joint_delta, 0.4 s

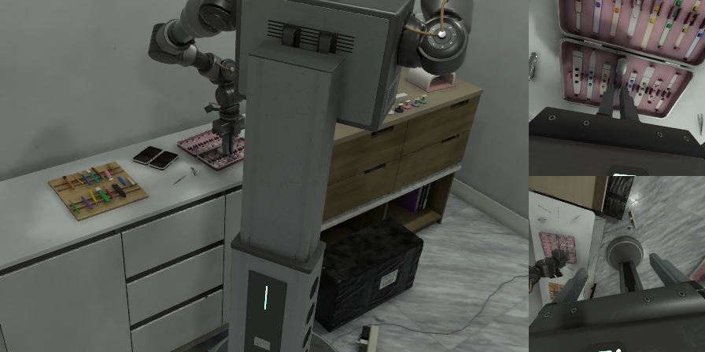R joints 140 -10 -132 102 -31 39 -156, 457 15 1272, 0 0 -100, 0 -100 0, 110. L joints 37 51 -75 86 -57 -28 0, 388 397 801, 0 0 -100, 93 -37 0, 12. Torso joints 925. Base. Camera -1187 -377 1828, 78 31 -54, 41 -91 6

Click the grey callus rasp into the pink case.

R500500500499500500500500 L500500500498501501498488 B500500500
